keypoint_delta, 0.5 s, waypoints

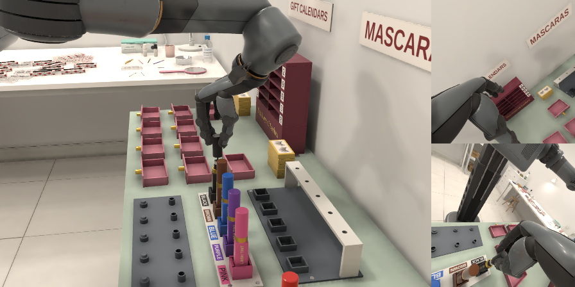R 0 312 763, 0 100 1, -77 -1 64, 11, tips 17 31 123, 24 57 125, 6 59 124, -14 43 56. L -25 57 1043, 0 100 0, -99 0 -12, 96, tips 17 13 122, 29 -106 123, 6 -107 125, -18 -107 121. Base. Camera 448, 0 39 92, 100 0 0

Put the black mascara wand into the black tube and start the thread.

R501512500495501510505501485t501508498i500494498m500497499r500499501 L500500500 B500500500
